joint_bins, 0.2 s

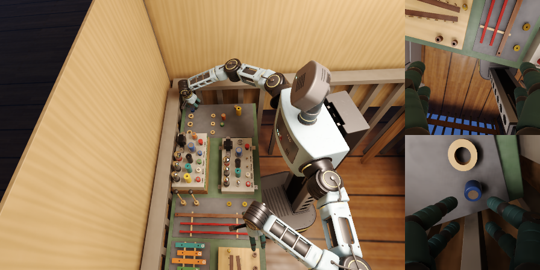R joints 59 61 -77 54 -104 76 -147, 462 -562 871, -12 -16 -98, 80 -61 0, 35, tips 19 -26 131, 19 25 131, -19 25 131, -19 -25 131. L joints 103 85 -88 133 -79 100 -41, 340 299 1119, 0 0 -100, 0 -100 0, 112, tips 19 66 131, 19 -66 131, -19 -66 131, -19 66 131. Torso joints 782. Base. Camera 447 482 2176, 0 -53 -85, -97 19 -12

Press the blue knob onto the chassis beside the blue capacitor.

125 122 127 120 127 124 126 77 128 129 128 128 127 128 128 126 128 128 130 128 128 128 128 128 128 128 128 255 128 128 128 128 128 128 128 128 128 128 128 128 128 128 128 128
